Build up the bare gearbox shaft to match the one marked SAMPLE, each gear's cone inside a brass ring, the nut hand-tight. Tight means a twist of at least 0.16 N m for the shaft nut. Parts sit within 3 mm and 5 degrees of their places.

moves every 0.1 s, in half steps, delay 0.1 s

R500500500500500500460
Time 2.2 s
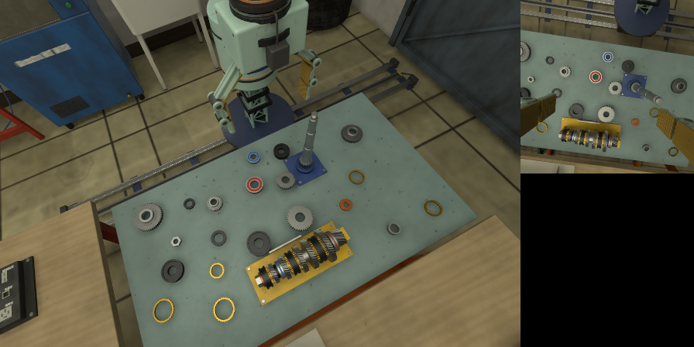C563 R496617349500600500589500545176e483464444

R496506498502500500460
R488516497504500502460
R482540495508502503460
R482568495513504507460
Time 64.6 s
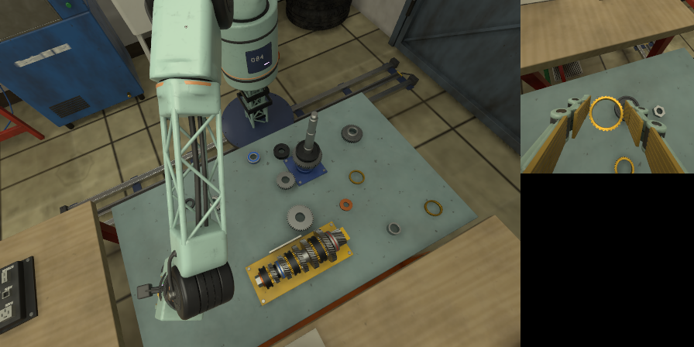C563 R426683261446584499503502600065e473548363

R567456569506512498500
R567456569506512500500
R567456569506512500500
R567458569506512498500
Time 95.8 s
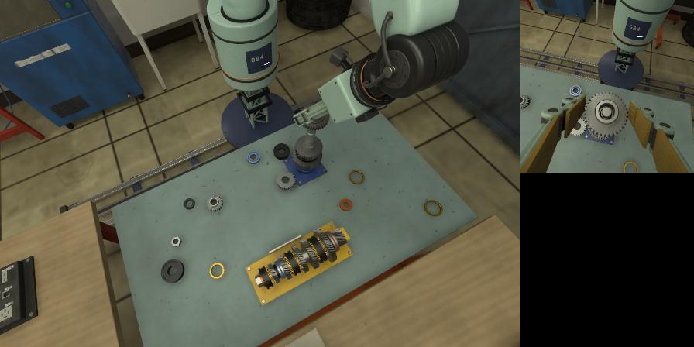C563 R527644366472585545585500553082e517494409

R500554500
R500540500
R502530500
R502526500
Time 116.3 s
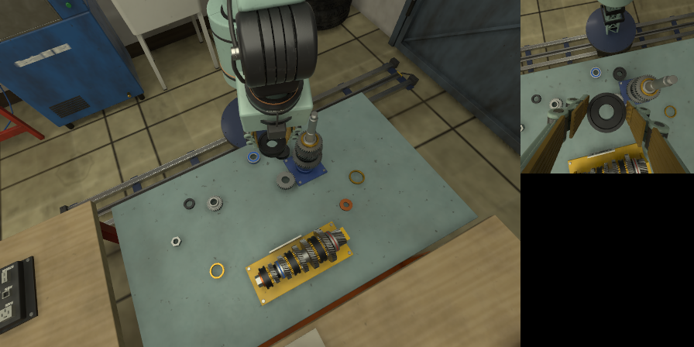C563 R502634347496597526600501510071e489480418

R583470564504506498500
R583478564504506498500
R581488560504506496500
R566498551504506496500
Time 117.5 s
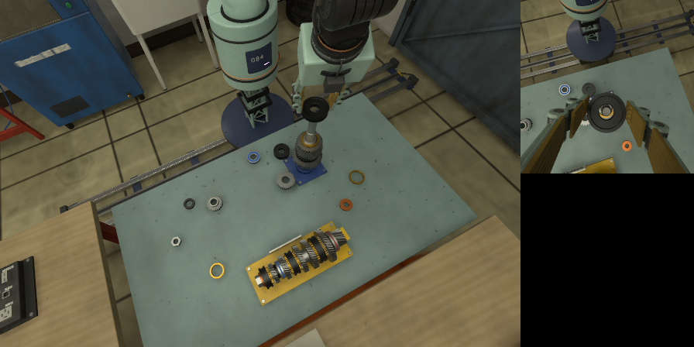C563 R527634367499596528600500504071e501475428

R500554498
R500564500
R500564500
R500556500
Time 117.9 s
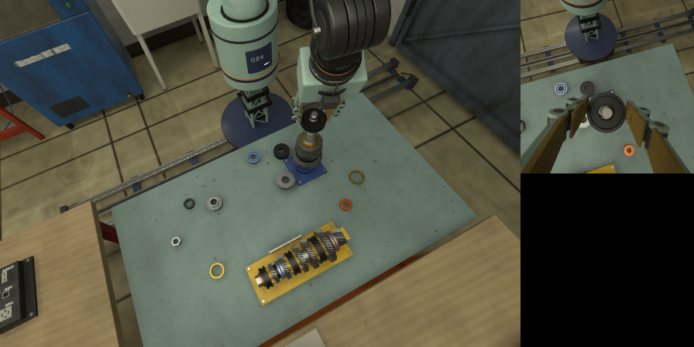C563 R527649367499596528600500504071e503481420

R500540500
R500530500
R500528500
R500532500
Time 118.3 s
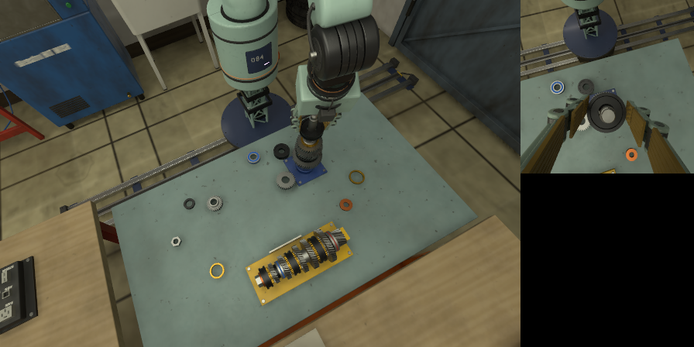C563 R527657367499596528600500504071e505485416

R500536500
R500534500
R500528500
R500518500
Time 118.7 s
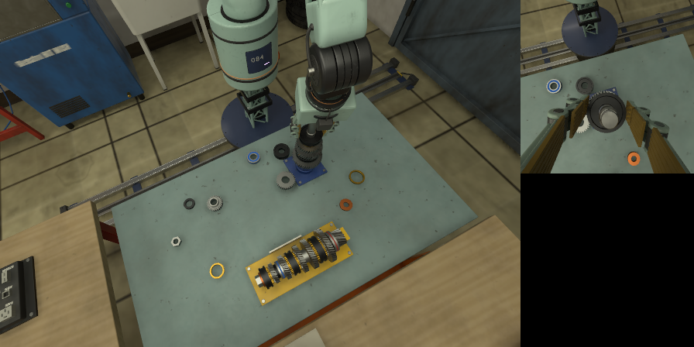C563 R527665367499596528600500504071e506489411

R500508500
hold
hold
R500502500500500500523
hold
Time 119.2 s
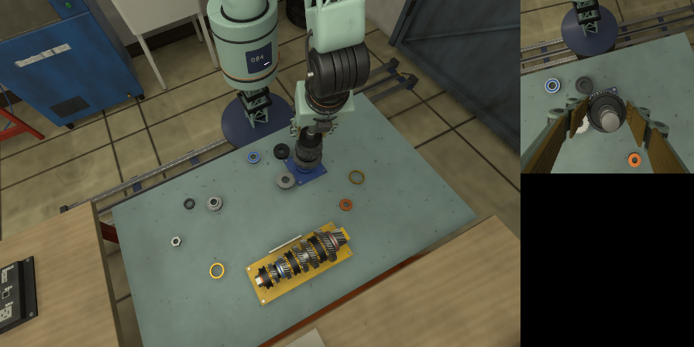C563 R527665367499596528600500504072e506489411

hold
hold
hold
hold
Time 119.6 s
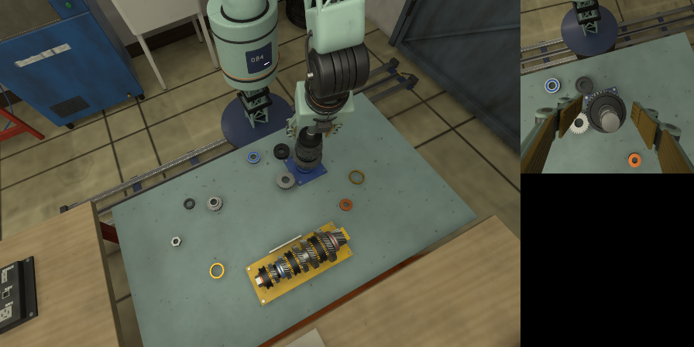C563 R527666367499596528600500504094e506489410

R503494490
R510482475
R527472456502502500500
R547470438506504500500
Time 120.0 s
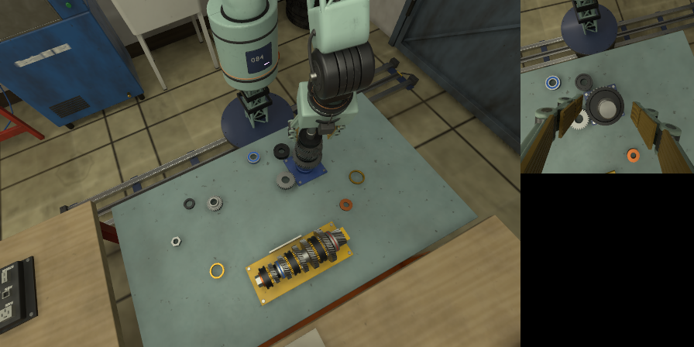C563 R530662362499596528600500503094e507490410

R567482431510508501483
R579502436512512501500
R587528453514516499500
R586554473514520497500
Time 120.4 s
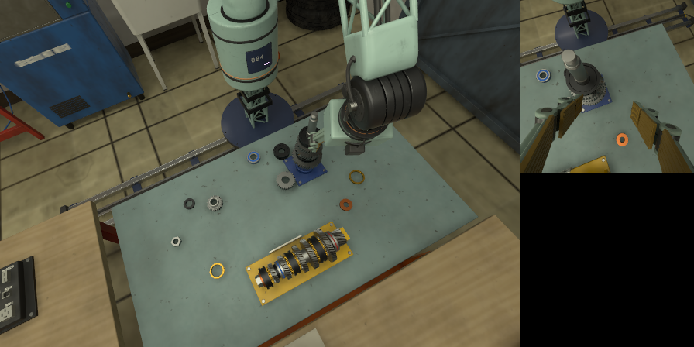C563 R549663348501592538600502493094e516503399

R578576492514524495500
R567586507512526493500
R561590513509526491500
R560590519509528491500
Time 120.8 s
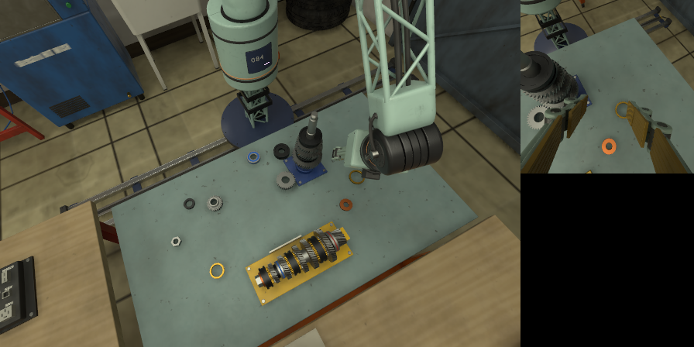C563 R562678349508589546598502478077e524520388

R556590518509526491500
R551586514507524491500
R539574509504518494500
R523556506502512494500
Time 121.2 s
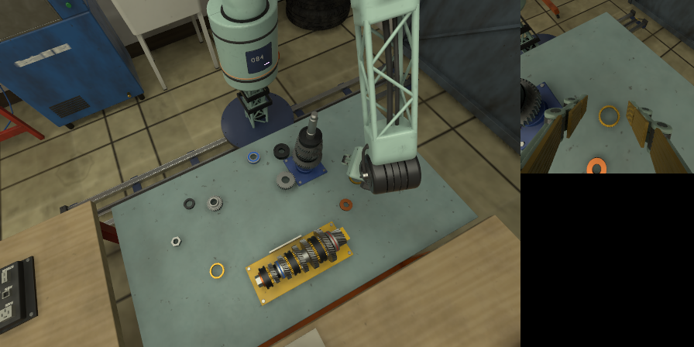C563 R573698352518585550593502463077e528534381

R510536503
hold
R500502500
hold
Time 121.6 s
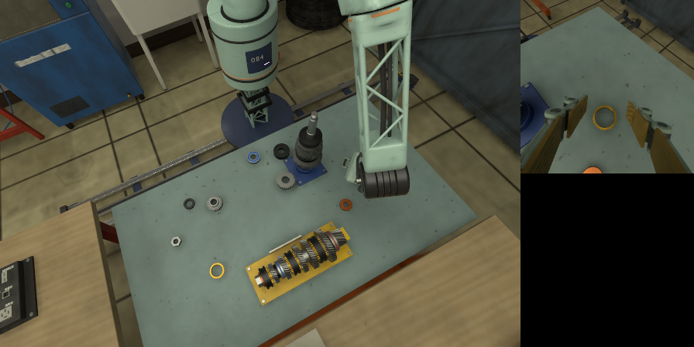C563 R574701353521585549592500461077e528537379

hold
R500522500
R500542500
R500548500
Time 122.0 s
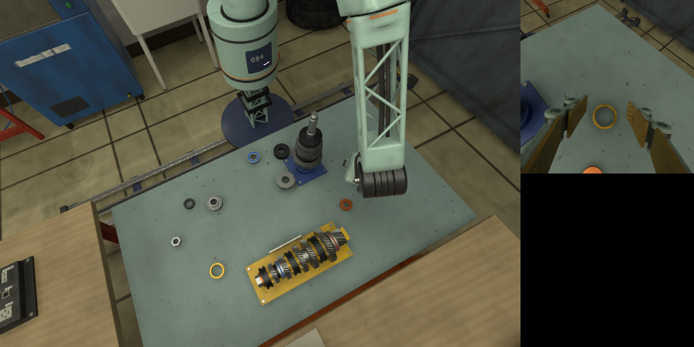C563 R574707353521584549592500461077e529540378

R498540500
R500532500
R500524500
R500512500
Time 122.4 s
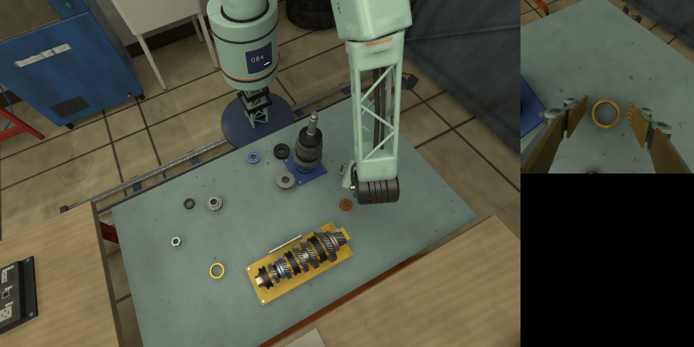C563 R574713353521584549592500461077e530546375

hold
hold
R500498500498500500468
hold
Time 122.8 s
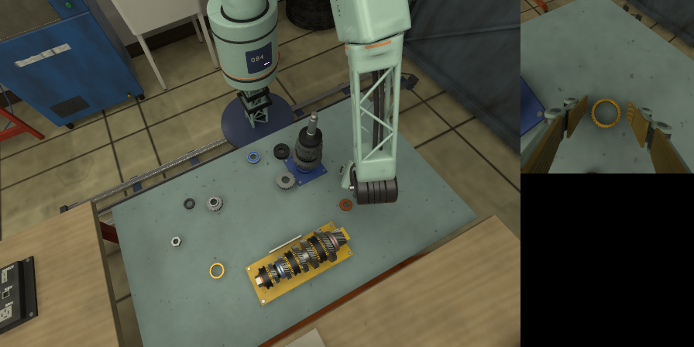C563 R574713353521585549592500461076e530546375

hold
hold
hold
hold
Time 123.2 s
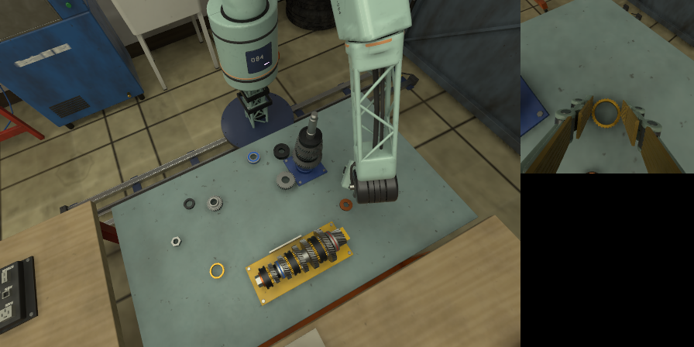C563 R574713353521585548592500461055e530546376

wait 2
R500478500
R498452502
R492422503500502500500
R488404503
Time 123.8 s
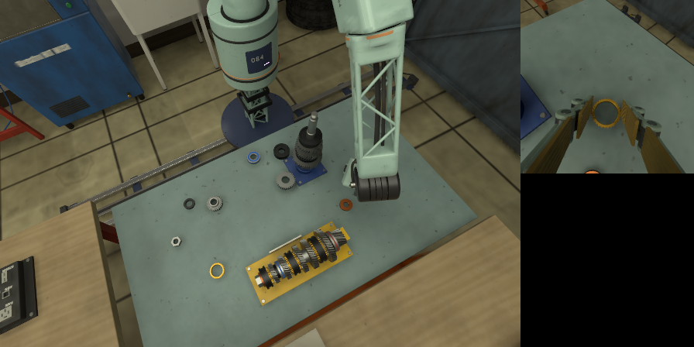C563 R573704353522585547592499460055e528537379

R477396508504504502500
R469398510504506502500
R461402513504506500500
R457402515504506500500
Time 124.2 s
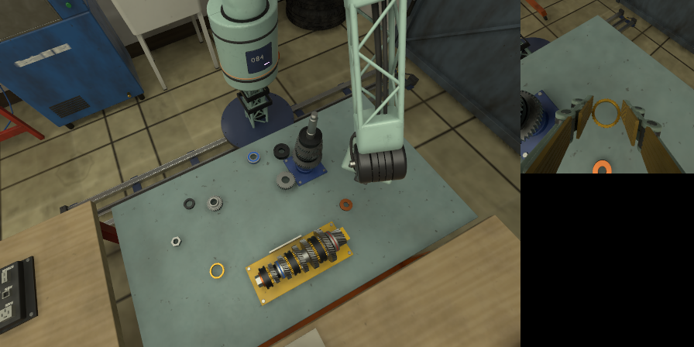C563 R567681355524586546590499456055e520519388

R457402513504508502500
R459400513504508502500
R461400515504506502500
R461400513504506502500
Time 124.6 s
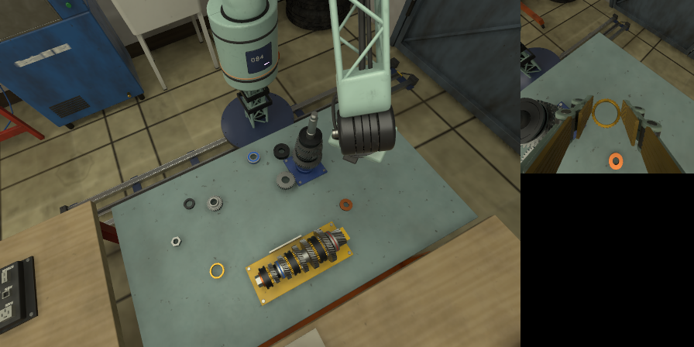C563 R559662357527586544587499450055e510502398

R463400513504506502500
R463400513504506500500
R455404513504506500500
R443414516504508500500
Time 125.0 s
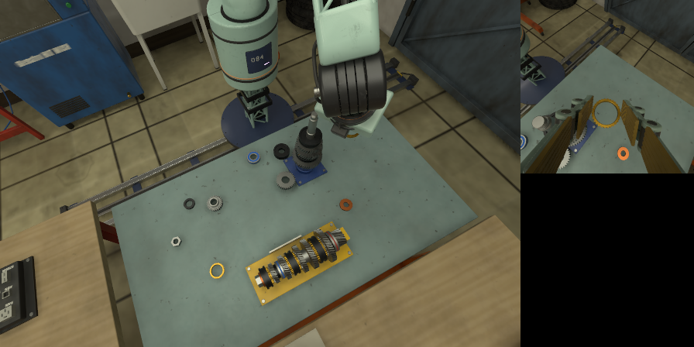C563 R549638361530586542583499444055e501488411

R425436520504508500500
R415462521504508502500
R423488516
R441506513504502502500
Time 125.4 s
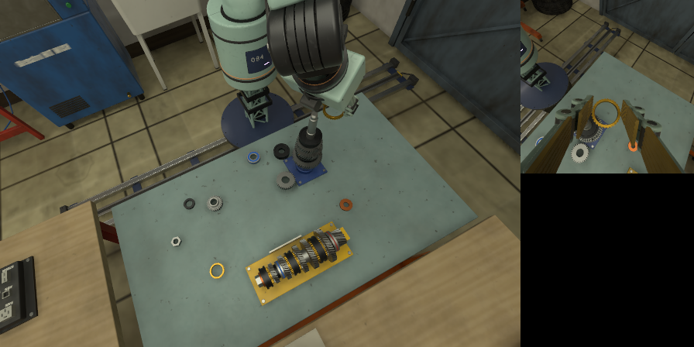C563 R534629364533585540579498439055e489480419

R464518507
R480520504
R494514500
R498504500500500502500
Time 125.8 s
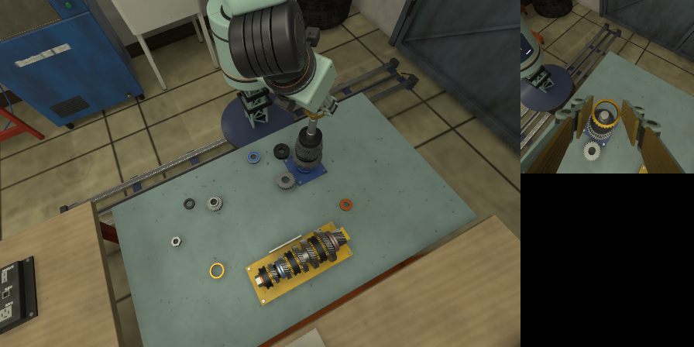C563 R527632366533585542579499439055e487481417

hold
hold
R500520500
R500540500
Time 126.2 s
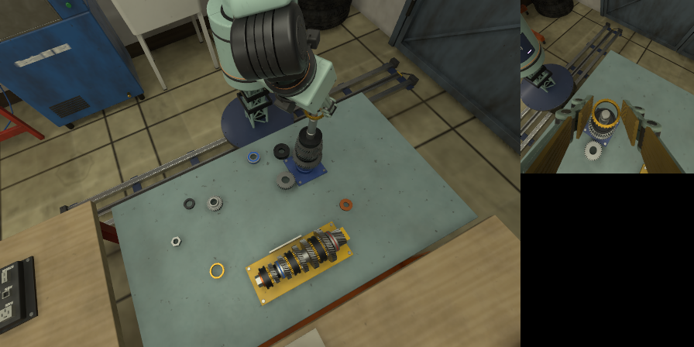C563 R527633366533585542579500438055e487481416

R500560498
R500568500
R500574500
R500570500
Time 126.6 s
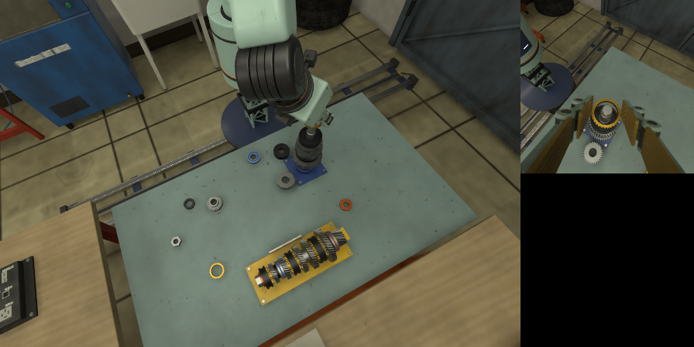C563 R527648366533584543579500439055e488489407

R498560500
R500546500
R500532500
R500520498
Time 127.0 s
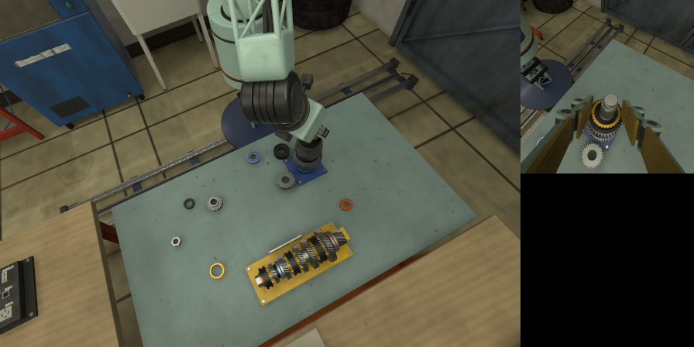C563 R527659366533584542579500439055e489494401

R500510500
hold
hold
R500502500500500500523
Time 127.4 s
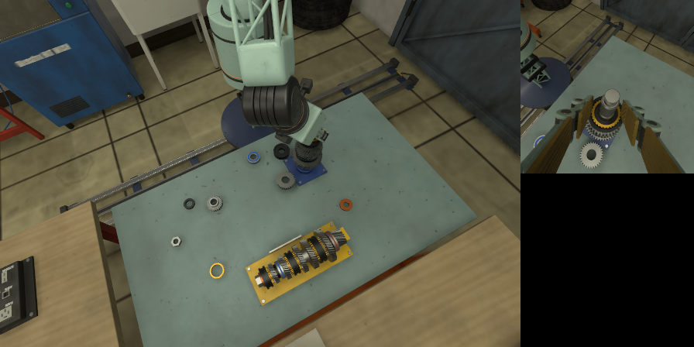C563 R527660366533585542579500438055e489494401

hold
hold
hold
hold
